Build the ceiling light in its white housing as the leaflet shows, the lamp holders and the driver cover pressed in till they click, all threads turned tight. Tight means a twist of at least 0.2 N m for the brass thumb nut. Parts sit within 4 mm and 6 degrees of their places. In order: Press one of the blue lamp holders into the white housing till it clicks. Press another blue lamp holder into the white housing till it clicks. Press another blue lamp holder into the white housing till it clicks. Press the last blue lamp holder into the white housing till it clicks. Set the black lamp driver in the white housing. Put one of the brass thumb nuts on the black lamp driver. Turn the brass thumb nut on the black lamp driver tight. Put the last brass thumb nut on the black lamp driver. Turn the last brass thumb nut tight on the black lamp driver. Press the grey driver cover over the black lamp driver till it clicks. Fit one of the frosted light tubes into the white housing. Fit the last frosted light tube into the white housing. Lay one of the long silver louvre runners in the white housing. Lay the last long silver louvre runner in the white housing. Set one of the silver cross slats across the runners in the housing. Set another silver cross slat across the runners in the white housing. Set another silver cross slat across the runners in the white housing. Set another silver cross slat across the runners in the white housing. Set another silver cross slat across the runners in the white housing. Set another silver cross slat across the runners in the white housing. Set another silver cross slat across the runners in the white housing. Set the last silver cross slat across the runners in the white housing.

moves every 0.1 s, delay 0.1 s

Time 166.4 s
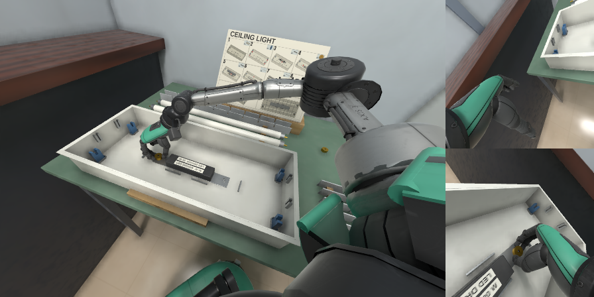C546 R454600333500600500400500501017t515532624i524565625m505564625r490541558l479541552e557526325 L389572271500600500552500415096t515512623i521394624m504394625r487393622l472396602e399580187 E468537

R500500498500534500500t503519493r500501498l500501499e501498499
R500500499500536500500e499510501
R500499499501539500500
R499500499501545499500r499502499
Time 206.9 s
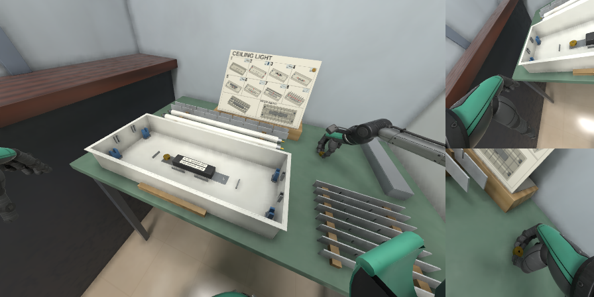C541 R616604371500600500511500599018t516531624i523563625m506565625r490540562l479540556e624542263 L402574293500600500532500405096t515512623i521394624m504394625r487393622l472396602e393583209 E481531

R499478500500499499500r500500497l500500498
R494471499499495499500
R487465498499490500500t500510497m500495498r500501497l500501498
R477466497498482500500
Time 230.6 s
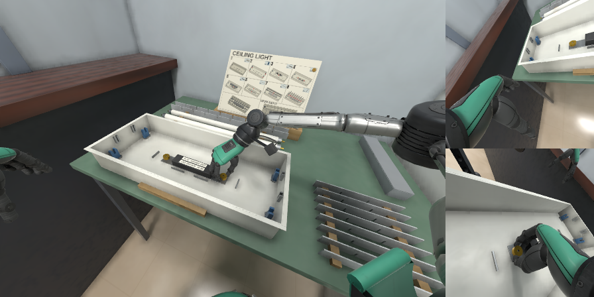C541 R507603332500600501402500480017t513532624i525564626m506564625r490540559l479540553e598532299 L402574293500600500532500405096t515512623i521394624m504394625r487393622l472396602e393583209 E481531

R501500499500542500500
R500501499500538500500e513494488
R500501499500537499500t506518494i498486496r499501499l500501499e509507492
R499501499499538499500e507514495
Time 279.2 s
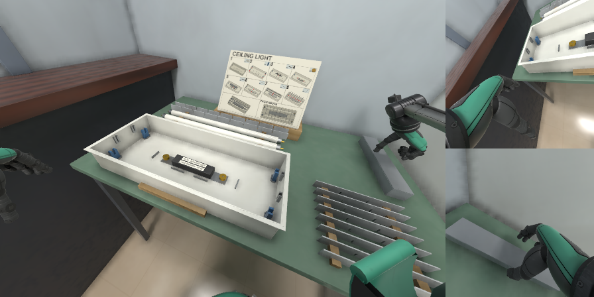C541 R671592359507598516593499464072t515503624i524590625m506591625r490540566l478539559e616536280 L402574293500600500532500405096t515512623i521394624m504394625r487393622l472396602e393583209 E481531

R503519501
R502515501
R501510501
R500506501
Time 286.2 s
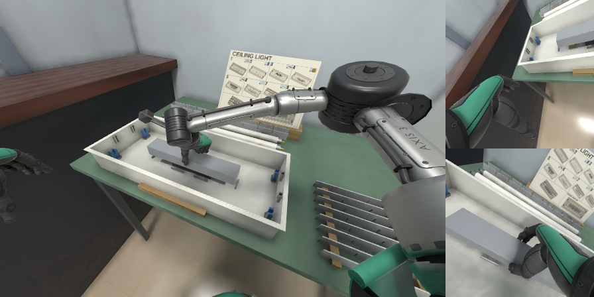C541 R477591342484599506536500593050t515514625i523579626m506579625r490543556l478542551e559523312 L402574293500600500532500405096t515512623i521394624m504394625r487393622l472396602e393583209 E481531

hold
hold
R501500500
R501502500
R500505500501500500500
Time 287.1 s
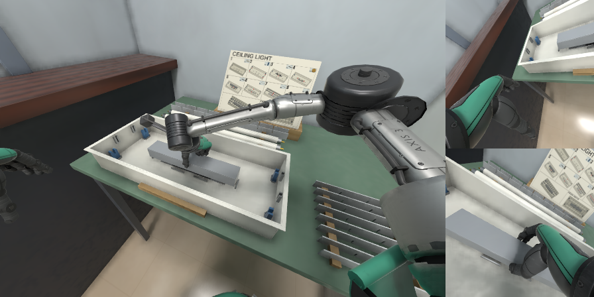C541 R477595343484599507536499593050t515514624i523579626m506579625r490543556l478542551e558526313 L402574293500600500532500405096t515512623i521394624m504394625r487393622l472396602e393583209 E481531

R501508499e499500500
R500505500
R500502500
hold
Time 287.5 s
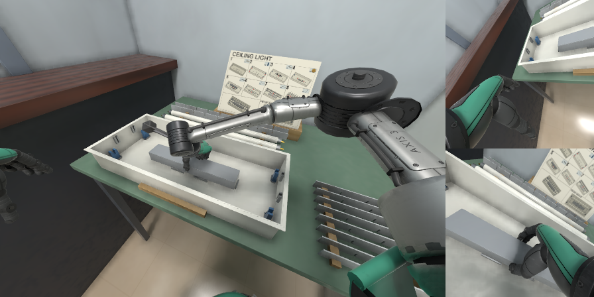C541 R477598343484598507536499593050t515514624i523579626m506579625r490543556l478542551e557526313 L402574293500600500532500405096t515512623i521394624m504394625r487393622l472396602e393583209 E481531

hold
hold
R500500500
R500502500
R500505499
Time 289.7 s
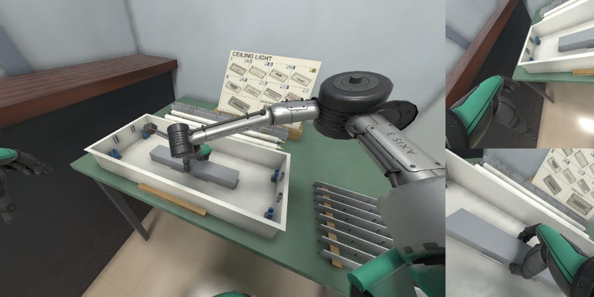C541 R478599343484599507536499593050t515514624i524579625m506579625r490543556l478542551e558527313 L402574293500600500532500405096t515512623i521394624m504394625r487393622l472396602e393583209 E481531

hold
R499498499t501521497i499489499m499490498
R500499499t500507500i500496500m500496500
Rt500499500i500501500m500501500
R500499499t500499500i500501500
Rt500499500i500502500m500502500
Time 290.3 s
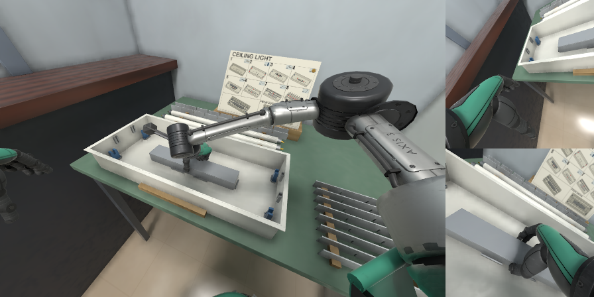C541 R478599343484598507536499593054t515512625i524581626m506581626r490543556l478542551e558527313 L402574293500600500532500405096t515512623i521394624m504394625r487393622l472396602e393583209 E481531

Rt500498500i500502500m500502500
Rt500494500i500505500m500505500r500499501l500499501
Rt500491500i500509500m500509500r500499502l500500503
Ri500506500m500507500r500498506l500499504
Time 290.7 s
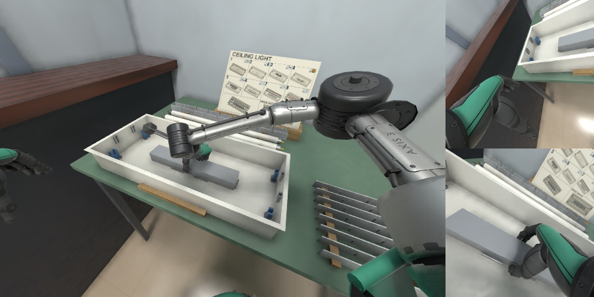C541 R477599343484598507536499593065t515507625i524587626m507587626r490542557l478541552e558527313 L402574293500600500532500405096t515512623i521394624m504394625r487393622l472396602e393583209 E481531

Rt500497500m500503500r500499504l501497504
Rr500497504l501498504
Rr500498504l501499504
R500498500t500505500i499496500m500495500r500500505
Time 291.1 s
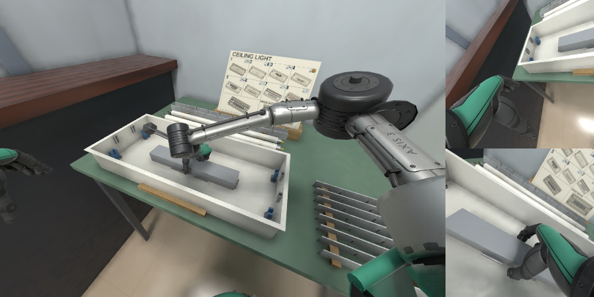C541 R477599343484598507536499593071t515504625i524590626m507590626r490539563l479539558e558527313 L402574293500600500532500405096t515512623i521394624m504394625r487393622l472396602e393583209 E481531

R500494500t500510500i499491500m500489500
R500486500t500511500i500490500m500488500l500500501e502492499
R501478501t500510500i500490500m500488500e504487498
R502470506t500510500i500490500m500500499e505485497
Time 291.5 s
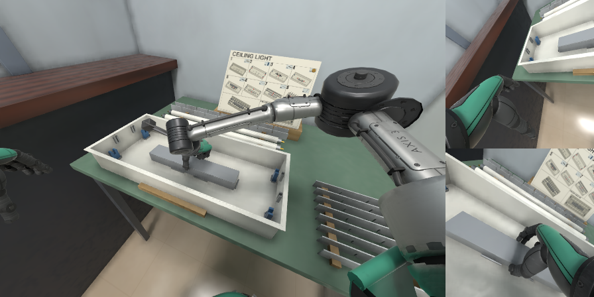C541 R478594343484598507536499593049t515515625i524579626m507578626r490540566l479539560e559524312 L402574293500600500532500405096t515512623i521394624m504394625r487393622l472396602e393583209 E481531

R503465512501500498500t500507499i500496499m500495498r500500499l500500499e506483496
R506466521502500497500t501508499i500496499m500494499r500500498l500501498
R509469530503501495500t500499500i500498500m500498500r500499500l501500500
R512477537503501494500t500501500i500499500m500500501r500500501
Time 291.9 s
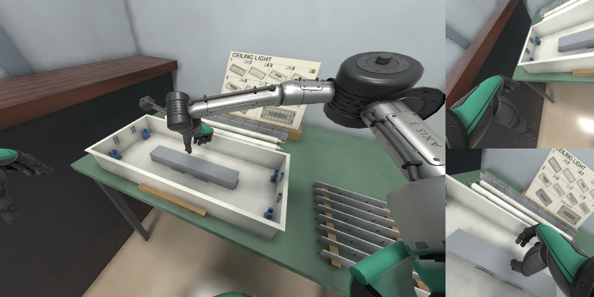C541 R480581352488599509536495593035t515523624i524573625m507573625r490540565l479539558e560519312 L402575294500600500532500405096t515512623i521394624m504394625r487393622l472396602e393583209 E481531

R514486543503501493500t501517496i499491498m499493498r500500499l500500499
R516495546504501493500t499500500i500499500m500498500r500501500l500500501
R517500546504501493500t500506499i500496500m500496499r500500499l500500499e492501501
R518503545504500493500t499490502i501504501m500503501r500500501l500500501
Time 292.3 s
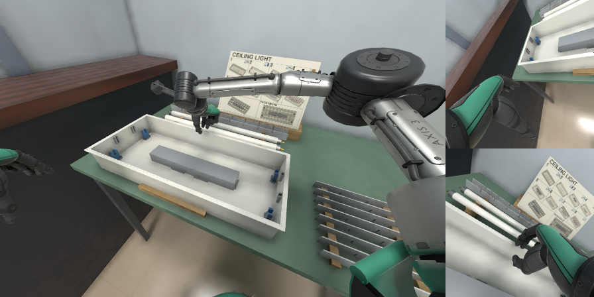C541 R487577370498599514537488592027t515528623i523569625m506570624r490541565l479539559e558519311 L402575294500600500532500405096t515512623i521394624m504394625r487393622l472396602e393583209 E481531

R518504543505500493500t500494501
R515506535504500494500m500502501
R511505524503500496500
R506503513502500498500
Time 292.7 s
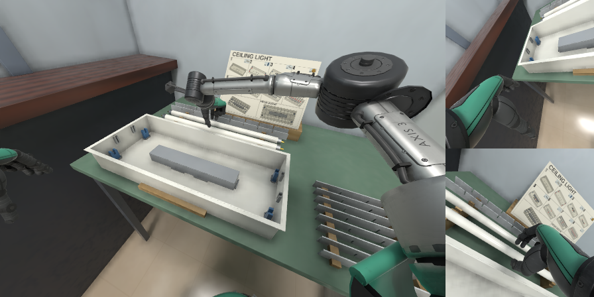C541 R493578385507598518535481592034t515522624i524571625m506572625r490540566l478539559e555521312 L402574293500600500532500405096t515512623i521394624m504394625r487393622l472396602e393583209 E481531

hold
hold
hold
R500500500
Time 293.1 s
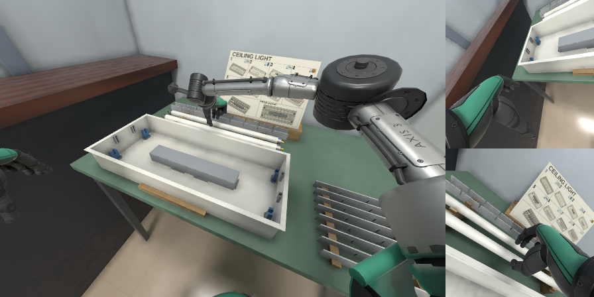C541 R494579386507598519535480591035t515522624i524571625m506572625r490540566l478539559e555522312 L402574293500600500532500405096t515512623i521394624m504394625r487393622l472396602e393583209 E481531

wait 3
R501503500
R502507501
R503514503
R504518504501500500500
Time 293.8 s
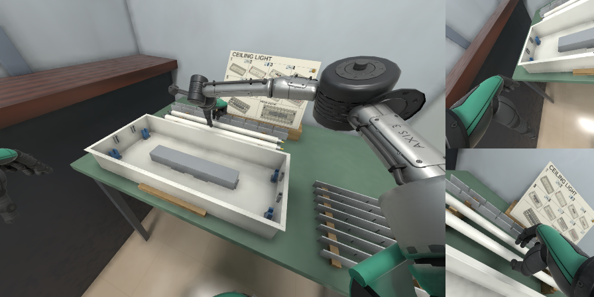C541 R494581387507598519535480591035t515522624i524571625m506572625r490540566l478539559e555523313 L402574293500600500532500405096t515512623i521394624m504394625r487393622l472396602e393583209 E481531

R505521504e498507502
R504520504
R503516504
R502513503
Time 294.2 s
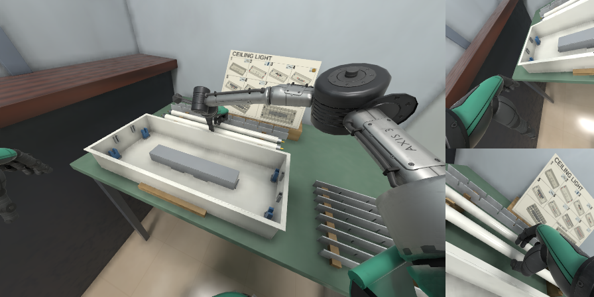C541 R496589388507598520535479591035t515522624i524571625m506572625r490540566l478539559e555526313 L402574293500600500532500405096t515512623i521394624m504394625r487393622l472396602e393583209 E481531

R501510501
R500506501
hold
hold
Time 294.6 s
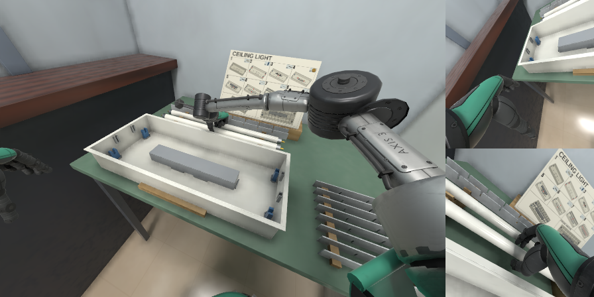C541 R496593389507598520535479591035t515522624i524571625m506572625r490540566l478539559e554528313 L402574293500600500532500405096t515512623i521394624m504394625r487393622l472396602e393583209 E481531

hold
Rt500506500i500495500m500495500
Rt500511500i500489500m500489500
Rt501511498i499496499m500495499r500500499l501500499
Rt500499500i500499500m500499500r499500500l501500500
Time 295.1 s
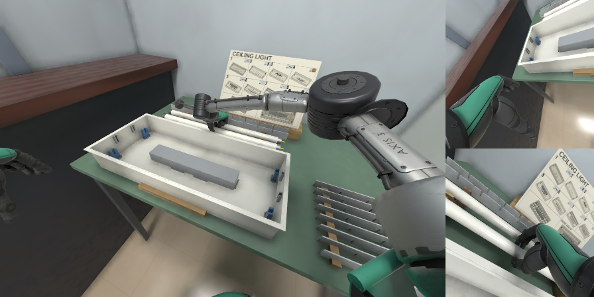C541 R496593389507598520535479591023t515528625i524565626m506566626r490540566l479539559e554528313 L402574293500600500532500405096t515512623i521394624m504394625r487393622l472396602e393583209 E481531

Rt501513496i499493498m500494497r500500499l500500499
Rt503528490i498483495m499485494r500500497l500500498
Rt505542480i497477492m499479490
Rr500500497l501501497
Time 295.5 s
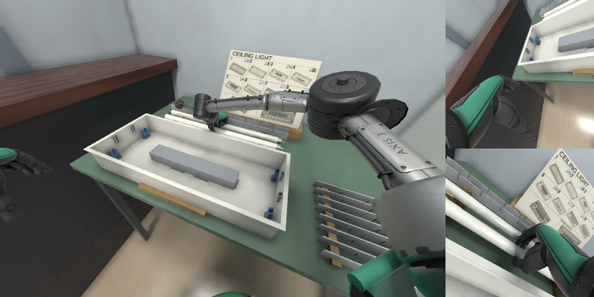C541 R496593389507598520535479591020t515529624i524564625m506564625r490540563l479539557e554528313 L402574293500600500532500405096t515512623i521394624m504394625r487393622l472396602e393583209 E481531

R500497499t505541479m499480491r500500497
R500492499l501501498
R500484498t505539480r500500497l500500498
R499474496499500501500t504537482i496480492m499481491l500500498
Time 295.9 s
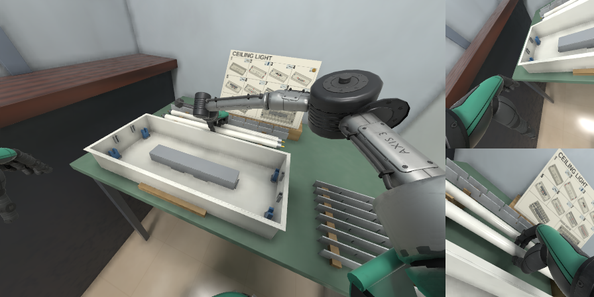C541 R496590389507598520535479591019t515530624i525564626m507565625r490540560l479540555e555527313 L402574293500600500532500405096t515512623i521394624m504394625r487393622l472396602e393583209 E481531

R496466491496500501500t504534485i496481493m499482492r500501497l500500498e503482497
R492461483493500502500t504532486i496482493m498483492l500501498e502479496
R488464474490500504500t504530488i496484494m498484493l500501498
R485473466487501505500t504528489m498485494r499501498
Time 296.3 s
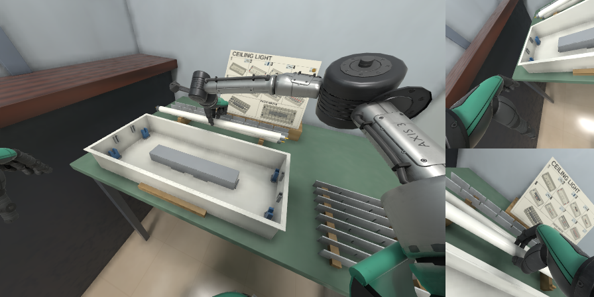C541 R493576382504599511536488593020t515530624i524564625m506565625r490541557l478541552e557520312 L402574293500600500532500405096t515512623i521394624m504394625r487393622l472396602e393583209 E481531

R484488461484500505500i497484495l500501499
R483502460483500506500t504528489i498485495m499486494r500501499
R485516465485500505500t504529488i498484495m500486494r500502499
R489527473489500504500e500509502
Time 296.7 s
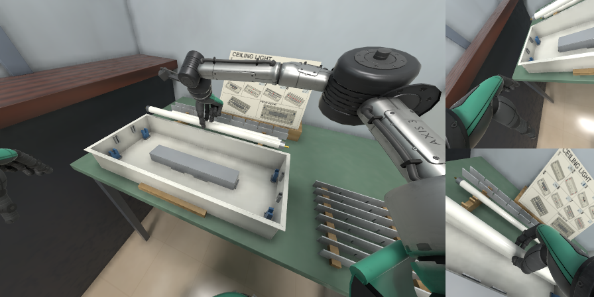C541 R486576366496599490536511593020t516530624i524565626m506564625r490542556l478542551e557520312 L402574293500600500532500405096t515512623i521394624m504394625r487393622l472396602e393583209 E481531

R493532483493500502500t503530487i498483494m499485493e499510502
R497533492497500501500e498513503
R499527497e500512502
R500519500e500508501
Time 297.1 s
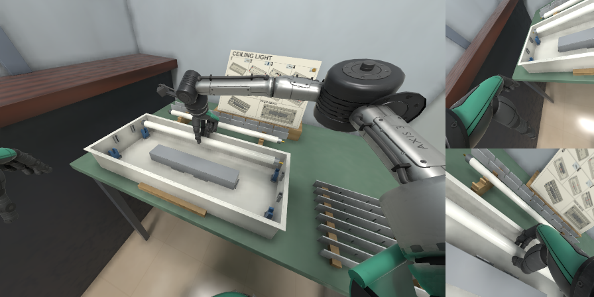C541 R484588361494599484536517592020t515529624i525564625m506564625r490543556l478542551e557524312 L402574293500600500532500405096t515512623i521394624m504394625r487393622l472396602e393583209 E481531

R501510500
R502508501t503532487
Rt503533486
hold
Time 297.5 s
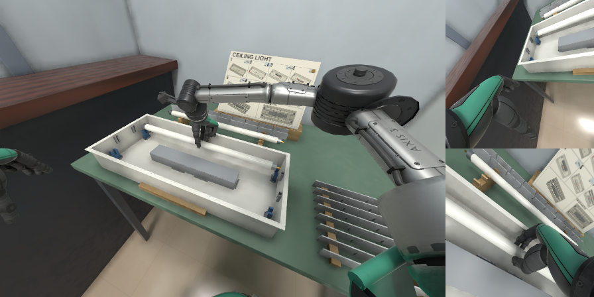C541 R484590361494599486536515592020t515529624i524564625m505563625r490543556l478542551e556525313 L402574294500600500532501405096t515512623i521394624m504394625r487393622l472396602e393583210 E481531

hold
Rt503532487i497484494
R502506502497500501500
hold
hold
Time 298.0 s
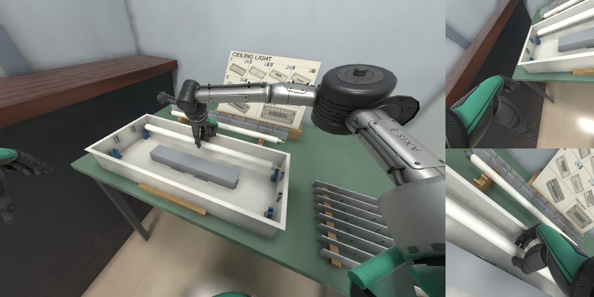C541 R484590361495599486536515592020t515529624i524564625m505563625r490543556l478542551e556525313 L402574294500600500532501405096t515512623i521394624m504394625r487393622l472396602e393583210 E481531

R503506503499500500500
R503507503502499499500
R503509503506499498500
R503510503509499497500
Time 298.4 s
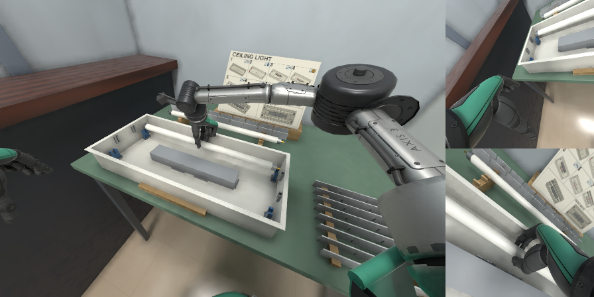C541 R484590361496599490535511593020t515529624i524564625m505563625r490543556l478542551e556525313 L402574294500600500532501405096t515512623i521394624m504394625r487393622l472396602e393583210 E481531

R503512503510499496500
R503514502510499496500
R502516502509500497500
R502516501507500497500
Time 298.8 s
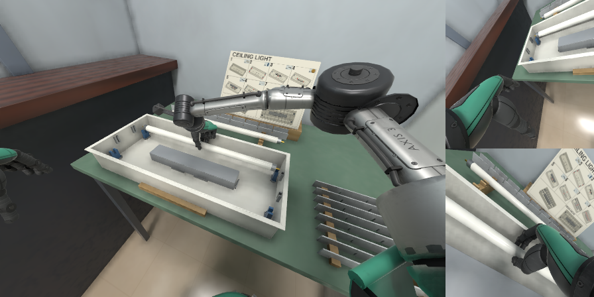C541 R484593362502600508534492594020t515529624i524564625m505563625r490543556l478542551e554525314 L402574294500600501532501405096t515512623i521394624m504394625r487393622l472396602e393583210 E481531

R502512503505500498500t503533486i497483494m500486494
R502506502503500499500
hold
hold
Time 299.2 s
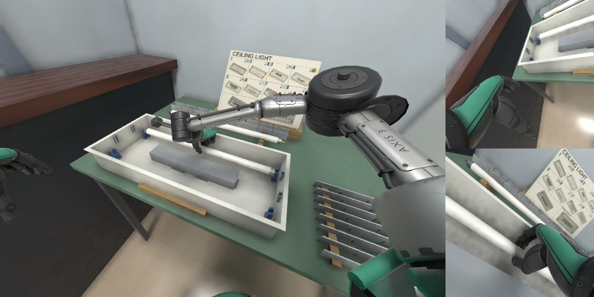C541 R484597362505599515534484593020t515529624i523563625m506563625r490543556l478542551e552526313 L402574293500600500532500405096t515512623i521394624m504394625r487393622l472396602e393583209 E481531

hold
R502501502
R502502502
R502504502e497499500
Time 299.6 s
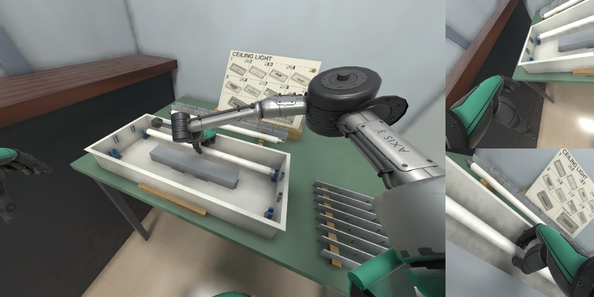C541 R484598362505599515534485593020t515529624i523563625m506563625r490543556l478542551e553526313 L402574293500600500532500405096t515512623i521394624m504394625r487393622l472396602e393583209 E481531

R502506502
R501505502t502533486i498484494
R502504502
hold
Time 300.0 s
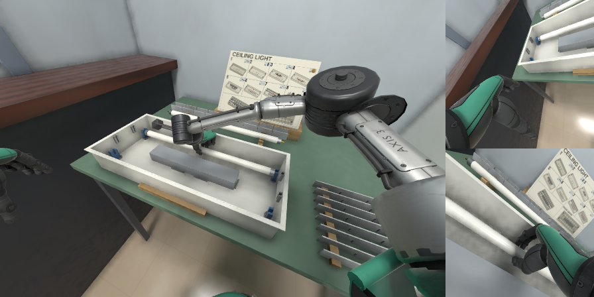C541 R484599362505599515534484593020t514529624i523564625m506563625r490543556l478542551e552526313 L402574294500600500532500405096t515512623i521394624m504394625r487393622l472396602e393583210 E481531

R502504502
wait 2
Rt501518494i499492497m500493497
R502505502t499500500i500499500m500499500
Rt500499500i500501500m500501500
Rt500499500i500502500m500502500
Rt500499500i500502500m500503500
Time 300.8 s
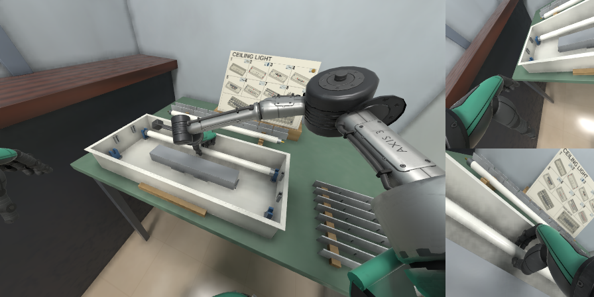C541 R484600362505599515534484593023t514527624i523565625m506564625r490543556l478542551e552527313 L402574293500600500532500405096t515512623i521394624m504394625r487393622l472396602e393583210 E481531

Rt500498500i500503500m500504500
Rt501494500i500506500m500510500r500498504l501498502
Rt501495500m500511500l500499503
Rt501497500i501503500m501512500r500498507l501498506
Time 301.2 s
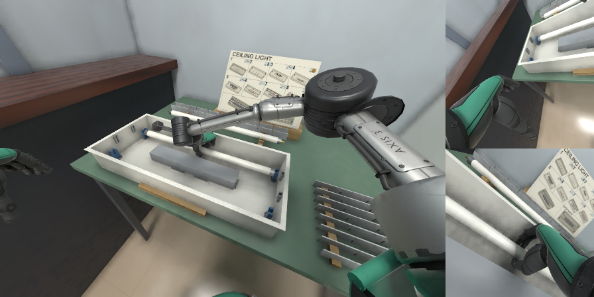C541 R484600361505599515534484593030t515523624i523569625m506565624r490542558l478541552e552527313 L402574293500600500532500405096t515512623i521394624m504394625r487393622l472396602e393583210 E481531

Ri501501500m501512501r500500504l500500504
R502498504m501511501r500500504l500500502
Rm501510501l500500502
Rr500500502
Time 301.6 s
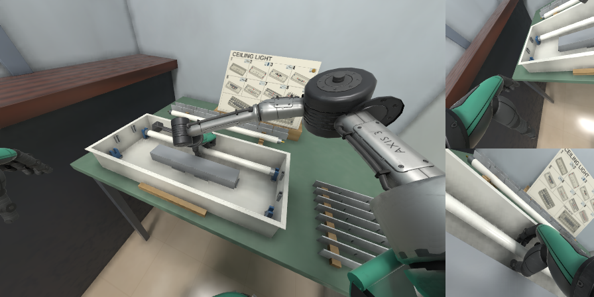C541 R484600361505599515534484593035t515522624i524571625m506572625r490541563l478540557e551527313 L402574293500600500532500405096t515512623i521394624m504394625r487393622l472396602e393583209 E481531

Rr500500502
Rl500500501
Rr500499501
Rm500508501
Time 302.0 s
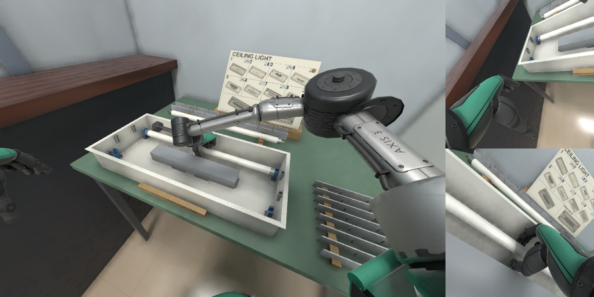C541 R484600361505599515534484593035t515522624i524571625m506573626r490540566l479539559e552527313 L402574293500600500532500405096t515512623i521394624m504394625r487393622l472396602e393583210 E481531

Rl501499501
Rm500507501
R502495503
R502491503t500498501
R501483502t500499501
R501473501m500505500
R501463502t500501499
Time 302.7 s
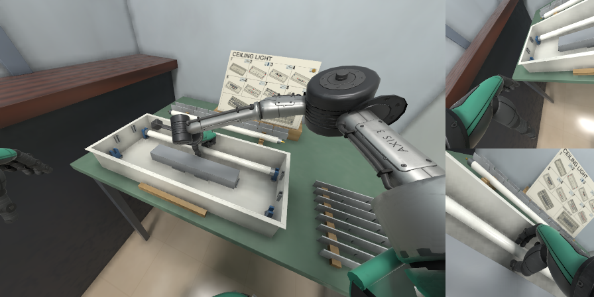C541 R484596361505599515534484593037t515521625i524571625m506575626r490540566l479539560e553524313 L402574293500600500532500405096t515512623i521394624m504394625r487393622l472396602e393583209 E481531

R502456503500500500500t500501499m500500499e507480496
R503456508501500499500m500496499e506479495
R506459518502501499500m500495499e503484496
R510469530502501499500m500496500e504490497
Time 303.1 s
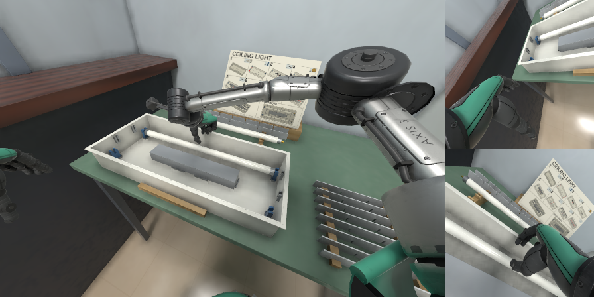C541 R485579363506599516534483592037t515522624i524571625m506575625r490540566l479539560e555517311 L402574293500600500532500405096t515512623i521394624m504394625r487393622l472396602e393583209 E481531

R515482540503501499500e502497499
R519493547504501498500e500504501
R520499549505501498500e498507502
R520506546504500498500e496510503
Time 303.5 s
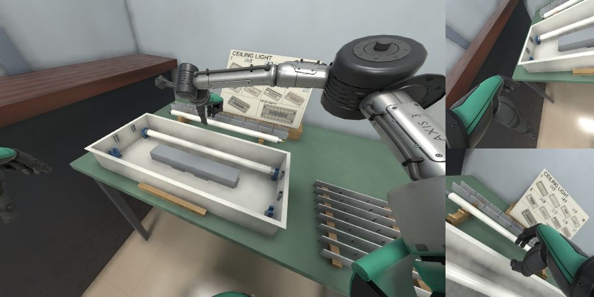C541 R492571381508598520535479591035t515522624i524571625m506572625r490540566l479539560e555517311 L402574293500600500532500405096t515512623i521394624m504394625r487393622l472396602e393583209 E481531

R518513540504500499500
R514516529504500499500
R508517517
R503512507
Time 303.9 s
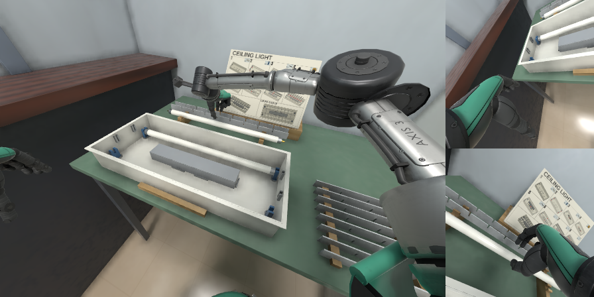C541 R498576396510597524535474590035t515522624i524571625m506572625r490540566l479539560e553522312 L402574293500600500532500405096t515512623i521394624m504394625r487393622l472396602e393583209 E481531

R501506502
hold
hold
hold
hold
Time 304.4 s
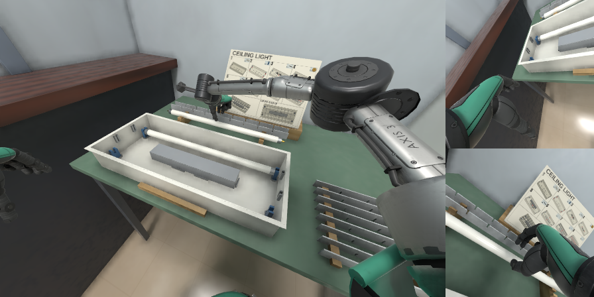C541 R499579397510596525535473590035t515522624i524571625m506572625r490540566l479539560e553523312 L402574293500600500532500405096t515512623i521394624m504394625r487393622l472396602e393583209 E481531

R500503500
R501507501
R502513503
R503517504501500500500
R504519504
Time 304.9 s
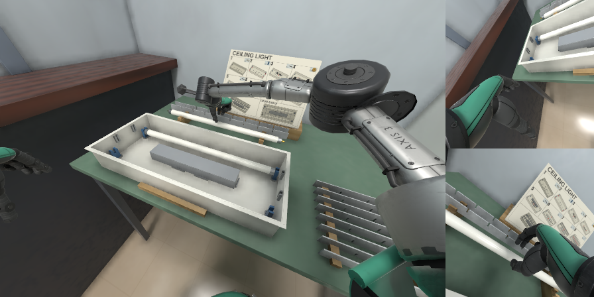C541 R499583398510596525535473590035t515522624i524571625m506572625r490540566l479539560e553526313 L402574293500600500532500405096t515512623i521394624m504394625r487393622l472396602e393583209 E481531

R503518504
R503516504e497506500
R502512503
R501508502
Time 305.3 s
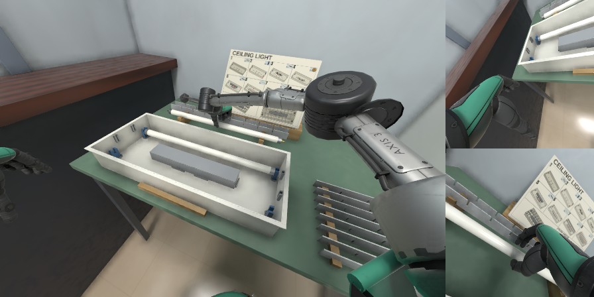C541 R501590400510596526535472590035t515522624i524571625m506572625r490540566l479539560e552529313 L402574293500600500532500405096t515512623i521394624m504394625r487393622l472396602e393583209 E481531

R500506501
hold
hold
hold
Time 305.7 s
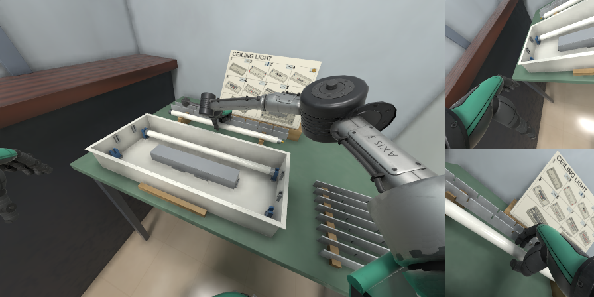C541 R501592400510596526535472590035t515522624i524571625m506572625r490540566l479539560e551530313 L402574293500600500532500405096t515512623i521394624m504394625r487393622l472396602e393583209 E481531

Rt500504500i500495500m500495500
Rt500510500i500490500m500489500
Rt500504500i500499500m500498500
Rt501517495i499493498m500493497r500500498l500500498
Rt503531487i498486495m499487493r500500497
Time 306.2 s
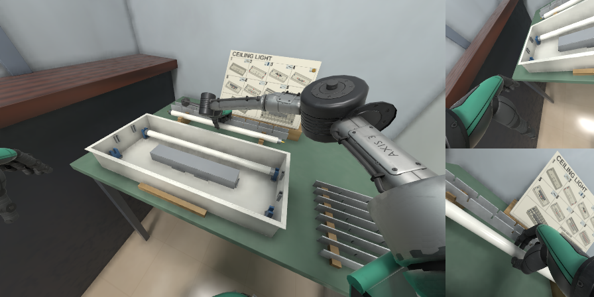C541 R501592400510596526535472590024t515527624i524567625m506567625r490540566l479539560e551530313 L402574293500600500532500405096t515512623i521394624m504394625r487393622l472396602e393583209 E481531

Rt505538481i497480493m499481491r500500497l501500497
R501497500t505535483r500500497
R501492500t505537482i497478492m499479491r500500497l501501497
R500484499r500500497
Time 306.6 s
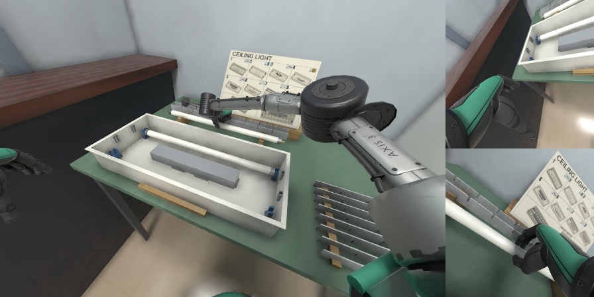C541 R501592400510596526535472590019t515532623i523566625m507566624r490540562l479539556e552529313 L402574293500600500532500405096t515512623i521394624m504394625r487393622l472396602e393583209 E481531

R498475496500500501500r500500497l500500498
R494469490498500501500t505538481m499481491r500501497l500500498
R489468480496501502500e503480497
R483473470494501502500
